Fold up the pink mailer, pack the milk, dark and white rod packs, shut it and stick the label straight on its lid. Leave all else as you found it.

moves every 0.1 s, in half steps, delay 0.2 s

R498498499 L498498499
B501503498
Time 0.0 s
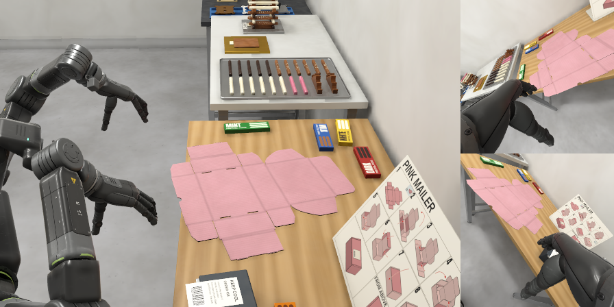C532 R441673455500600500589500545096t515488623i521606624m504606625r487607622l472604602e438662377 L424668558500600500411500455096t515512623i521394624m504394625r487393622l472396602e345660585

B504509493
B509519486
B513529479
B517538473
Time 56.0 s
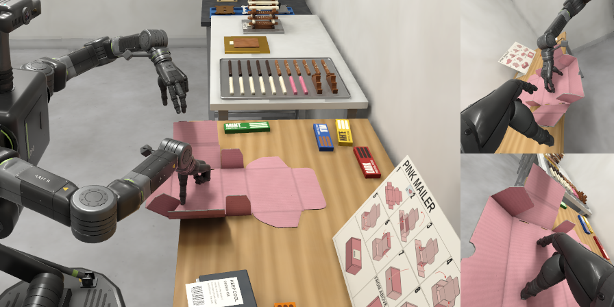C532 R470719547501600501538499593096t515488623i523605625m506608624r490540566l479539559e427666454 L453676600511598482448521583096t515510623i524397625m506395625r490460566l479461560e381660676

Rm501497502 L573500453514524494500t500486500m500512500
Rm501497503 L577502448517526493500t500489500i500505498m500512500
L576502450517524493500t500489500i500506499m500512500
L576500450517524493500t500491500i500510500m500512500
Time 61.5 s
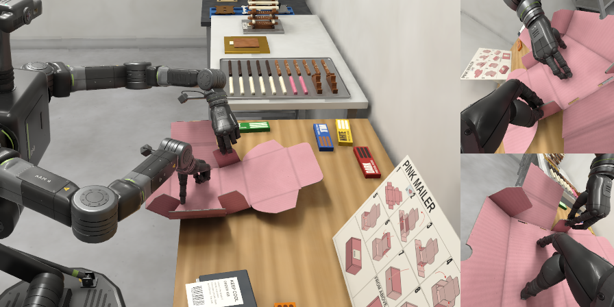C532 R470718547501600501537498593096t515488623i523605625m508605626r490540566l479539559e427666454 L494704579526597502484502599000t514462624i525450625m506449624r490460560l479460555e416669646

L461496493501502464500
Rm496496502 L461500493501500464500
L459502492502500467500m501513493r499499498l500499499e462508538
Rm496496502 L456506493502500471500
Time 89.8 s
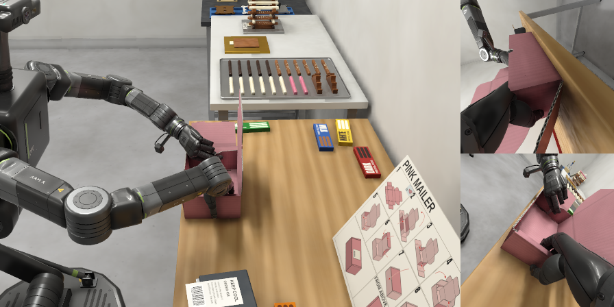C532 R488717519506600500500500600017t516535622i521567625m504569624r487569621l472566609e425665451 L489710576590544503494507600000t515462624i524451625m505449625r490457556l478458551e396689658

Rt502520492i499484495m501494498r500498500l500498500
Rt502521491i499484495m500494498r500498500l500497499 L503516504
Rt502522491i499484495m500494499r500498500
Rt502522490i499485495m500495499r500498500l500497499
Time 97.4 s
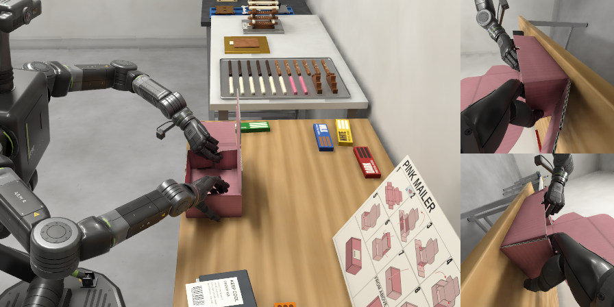C532 R489715522552584517501480598067t515505624i521587625m504587625r487588621l472590609e413669434 L489711578577564502495502600000t515462624i524451625m507450623r490457556l478458551e402676660

R498500495474496532500t500501500
R499500497476498533500
R500502500479500534500
R500506500482500534500
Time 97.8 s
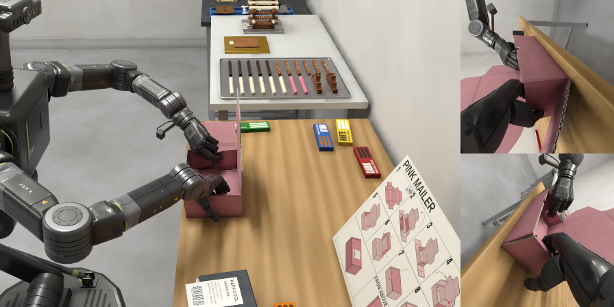C532 R489715521536593505501494600066t515506625i521587625m504587625r487588621l472590609e419664441 L489711578577564502495502600000t515462624i524451625m507450623r490457556l478458551e402676660

R498510499484500530500
R498512499488500523500
R498516499493500512500e513496523
R498520499
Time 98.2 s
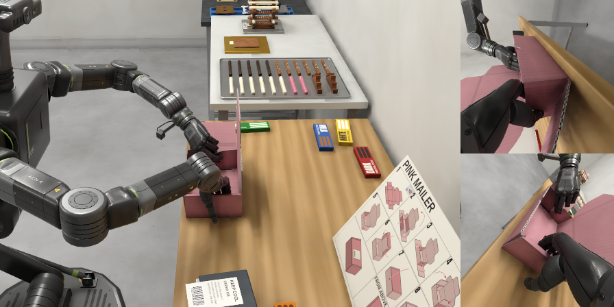C532 R488717521516598495501505600065t515506624i521587625m504587625r487588621l472590609e425662449 L489711578577564502495502600000t515462624i524451625m507450623r490457556l478458551e402676660

R497522496497500501500
hold
Ri501502501
Lt508464480i494519490m498512493
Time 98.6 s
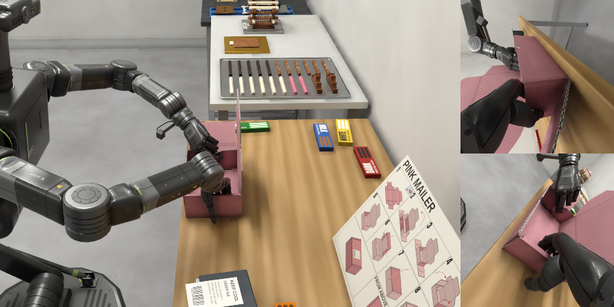C532 R488718521515599495501505600065t515506624i520586625m504587625r487588621l472590609e425662450 L489711578577563502495502600000t514462624i524451625m507450624r490457556l478458551e402676659

hold
L498502499t504480492i497510496m499506497
Ri501503501 L500498500t500501500i500501500m502501500
L500496500i500499500m502500500
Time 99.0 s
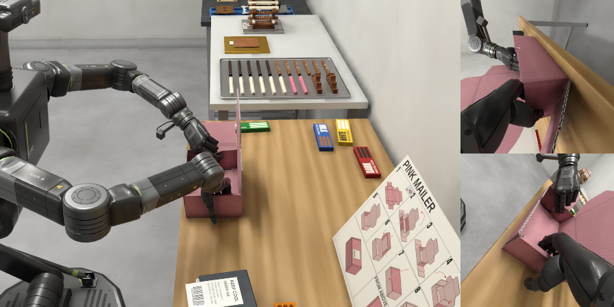C532 R488718521514599496501504600065t515506624i521586625m504587625r487588621l472590609e425662450 L489711578577563502495502600000t514461624i524450626m505449624r490457556l478458551e402676659

L500494500t500502500m501499500
Ri501504500 L500492500t500501500i500498500m501498500
Lt501502499i500498500m501497499
Lt501507500i500488500m501491500r500501504l501502502
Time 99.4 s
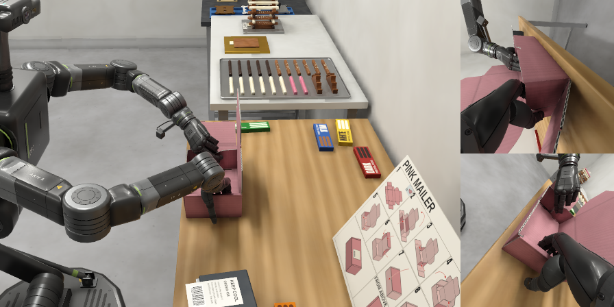C532 R488717521514599496501504600065t515506624i521586626m504587625r487588621l472590609e425662450 L489710578577564502495502600003t514465624i524448626m507447624r490457556l478458551e402676659

Ri501504500 Lt501511500i500485501m500487501l500501502
L498486499t500508500i500486500r500502507l500501504
Ri501505500 L496466500t500503500i500493499m499493501l500501503
L493448501i500498499r500500503l501502505
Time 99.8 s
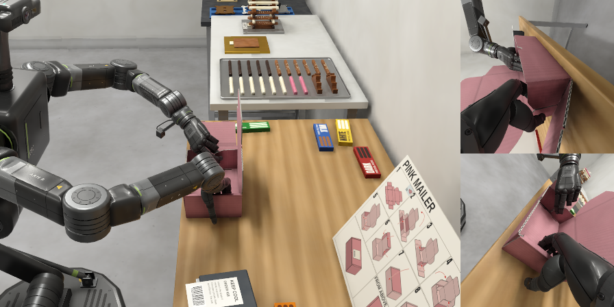C532 R488718521514599496501504600065t515506624i521586625m504587625r487588621l472590609e425662450 L489709578577564502495502600024t515474624i524434626m507435625r490459560l478459553e402675660

L491440500499500502500r500500502
L489440503498498508500r500500502l501501504
L485440510494496520500l500500502
L481446515491494529500r500500502
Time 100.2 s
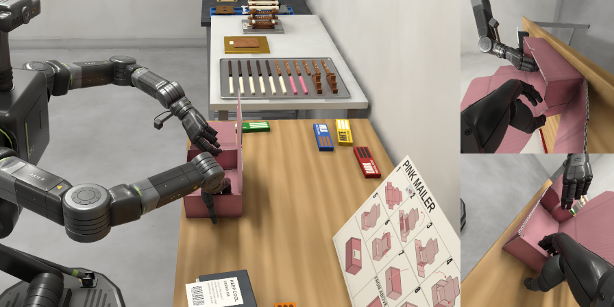C532 R488718521514599496501504600065t515506624i521587625m504587625r487588621l472590609e425662450 L487699578576565502495503600026t515474624i524432625m507433625r490459564l479461558e402671661

Ri502505501 L479454518489494537500
L481462519488492539500
L481462519488492539500
L481464519489492537500r500501500
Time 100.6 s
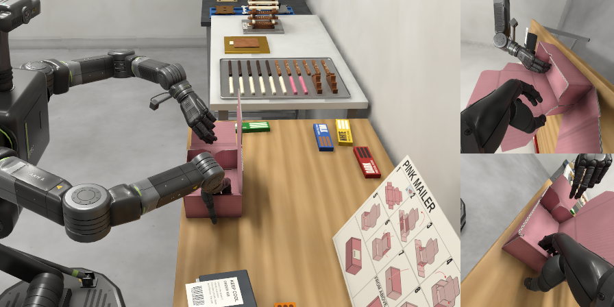C532 R488717521515599496501504600065t515506624i521587626m504587625r487588621l472590609e425662450 L483691581559581500490508599026t515474624i524432625m507433625r490459566l478461559e403665662

L481464519489494537500
Ri501506499 L482466522489494537500
L482466522489492537500
L479466527489490537500
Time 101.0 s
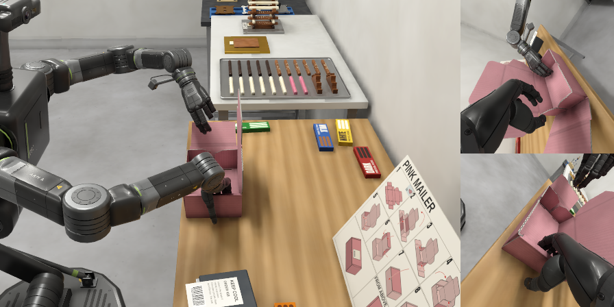C532 R488717521515599496501504600065t515506624i521587626m504587625r487588621l472590609e425662450 L478684585538593496483512598026t515474624i524432625m507433625r490460566l478461559e404661661

L476468533488490536500e494480506
L474470549487486534500
L470476570488480527500
L466484590490474519500
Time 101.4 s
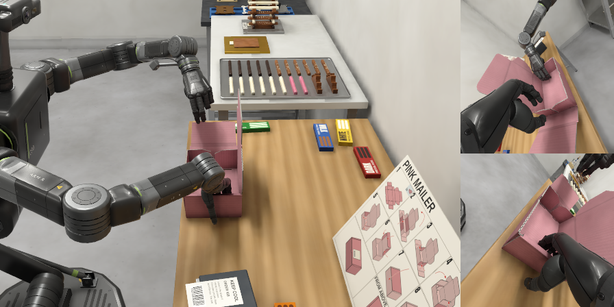C532 R488718521514599496501504600065t515506624i521587625m504587625r487588621l472590609e425662450 L473679591515598489473514595026t515474624i524432625m507433625r490460566l478461559e402658663

L465492604494472508500
Ri500506500 L467500609496472503500
L467502609496472498500
L474502588498476499500
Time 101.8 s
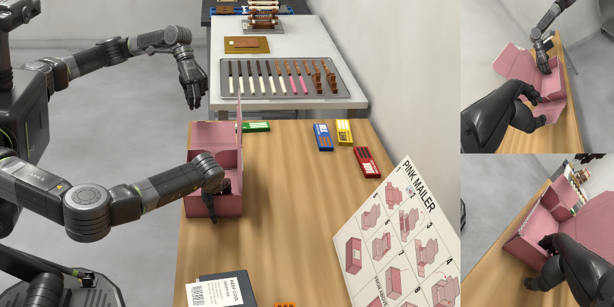C532 R488718521514599496501504600065t515506624i521587625m504587625r487588621l472590609e425662450 L465677612510599486453517587026t515474624i524432625m507433625r490460566l478461559e389658672

L486500547
hold
L501500498
Ri502506501 L501500498500500500500
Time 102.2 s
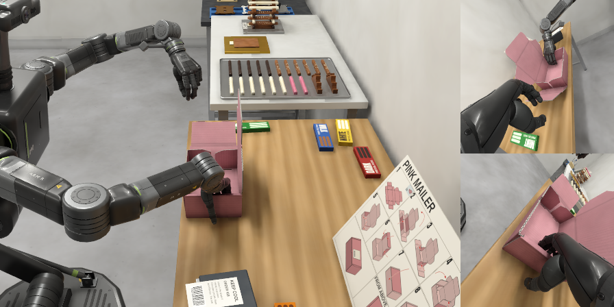C532 R488718521514599496501504600065t515506624i520587625m504587625r487588621l472590609e425662450 L463677621511598486446518582026t515474624i524432625m507433625r490460566l478461559e379658676

hold
hold
Ri501507500
Lt500504501i500495502m500498501r500500501
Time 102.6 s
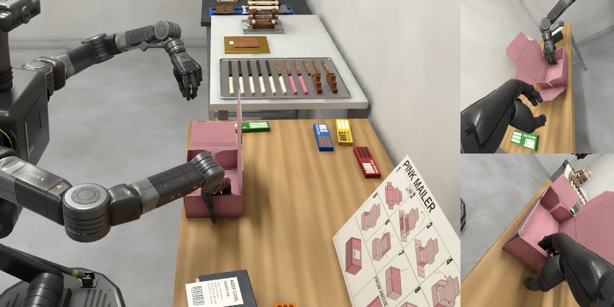C532 R488717521515599496501504600065t515506624i521586626m504587625r487588621l472590609e425662450 L463677621512598486446518582026t515474624i524432625m507433625r490460566l478461559e379658677

Lt500515502i499482502m499488502r500501514l501502505
Lt500529501i498474501m498478503r498489539l501499526
Lt500532498i497469497m498467500r497456553l497476546
Ri502508499 Lt500524497r496439541l492440539
Lt500513497i499488497m499483497r499449517l492438517
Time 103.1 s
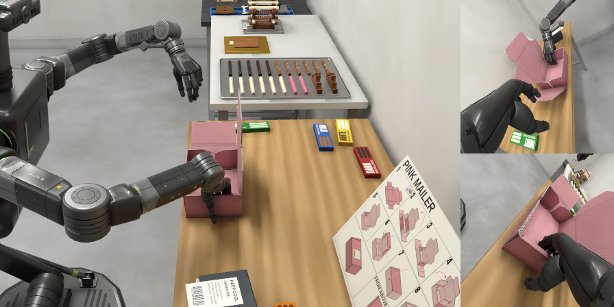C532 R488717521515599496501504600065t515506624i521587626m504587625r487588621l472590609e425662450 L463677621511598486446518582076t515499626i522406627m505411628r488450606l479460587e379658677

Lr501474501l497463498
L499498497r501487497l500488495
Ll500493496
hold
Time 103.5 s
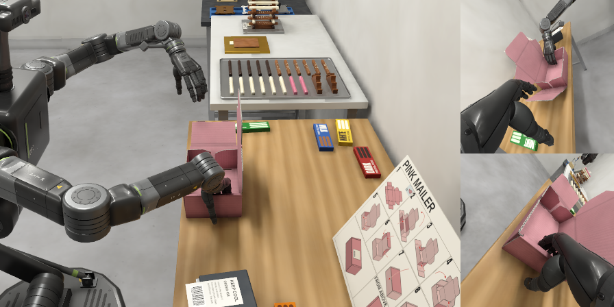C532 R488717521515599496501504600065t515506624i521587625m504587625r487588621l472590609e425662450 L463677621511598486446518582096t515512623i521394624m504394625r488398623l472401605e379658677

hold
Ri501507500 Ll500499500
hold
hold
hold
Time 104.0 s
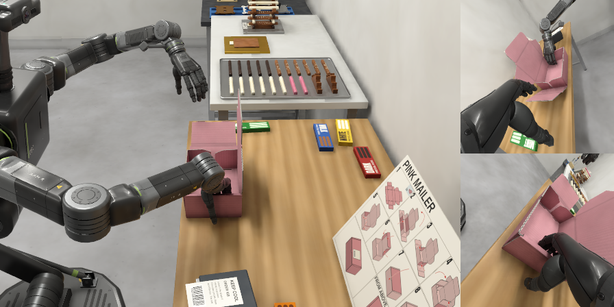C532 R488717521515599496501504600065t515506624i521587625m504587625r487588621l472590609e425662450 L463677621512598486446518582096t515512623i521394624m504394625r487393621l472395602e379658677

hold
hold
hold
hold
hold
hold
Ri501508500
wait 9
L504512505t500495501i500504501m500502500r500502500l500501501
L506526510498500499500t500488501i500511501m500507500r500508500l500505503e491500504
L508538515t500484501i500516501m500512500r500513500l500509505
L508536515496500498500t500486500i500513500m500512500r500513500
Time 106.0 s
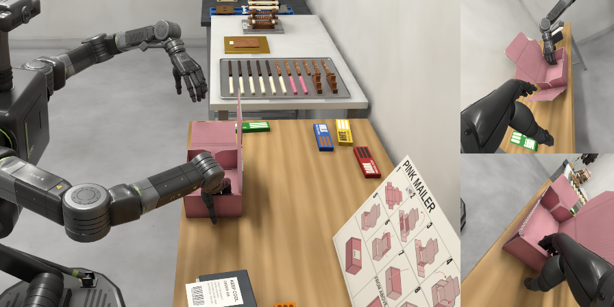C532 R488717521515599496501504600066t515506624i521587625m504587625r487588621l472590609e425662450 L463678622512598486446518582096t515510623i521397625m504395625r488395621l472397603e378658677

L509536514t500487500i500512500m500512500r500513500l501510504
L508536511498500499500t500494500i500511500m500512500r500513500l500511502
L507538508498500499500t500494500i500506500m500512500r500511500l500506501
L507538504496500498500t500495500i500504500m500505500r500505500l500503500
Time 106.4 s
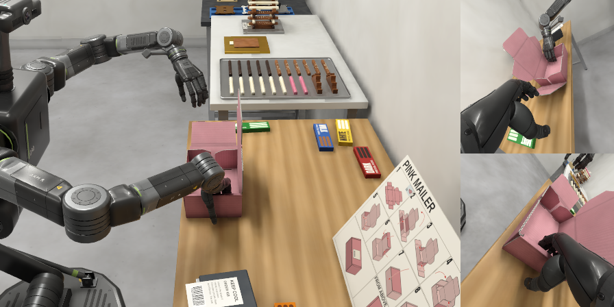C532 R488717521514599496501504600066t515506624i521587625m504587625r487588621l472590609e425662450 L465687625512598484446520582062t515491624i521416625m504412625r488413621l473412609e377660677

L507538499i500502500m500505500r500503500l500503499
L507538495497500496500t501491500i500506500m500501500l500503500
L507538490t500499500i500501500m500502500l500501500
L507536488496500498500t500492500i500504500m500503500l500501500
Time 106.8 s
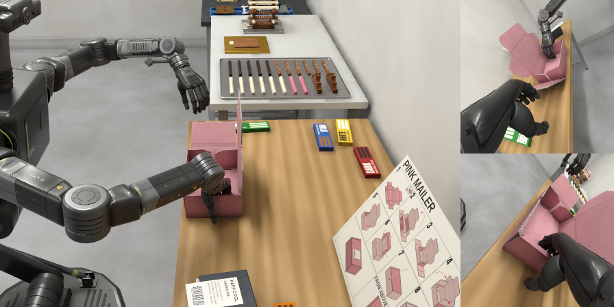C532 R488717521515599496501504600066t515506624i521587625m504587625r487588621l472590609e425662450 L466693625513598482447522582052t515486624i521420625m504419625r488419621l473417609e376662677

L507532483t500503500i500498500m500501500l500501500
L505528478496500498500t500503500
L505516469497500496500
L505506464497500496500
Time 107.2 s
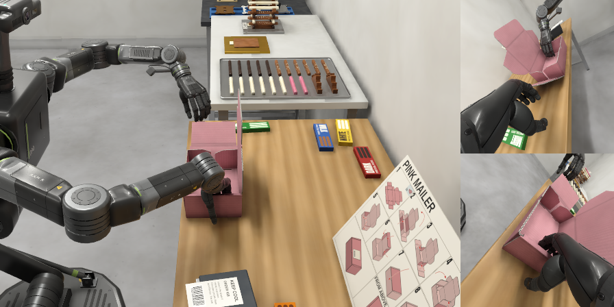C532 R488717521514599496501504600066t515506624i521587625m504587625r487588621l472590609e425662450 L467701622515597480447525581047t515484624i521422625m504421625r488420621l472419609e377664677

L505500460495500497500
L505500460493502496500
Ri501507500 L512494464486510493500
L521486466480520487500
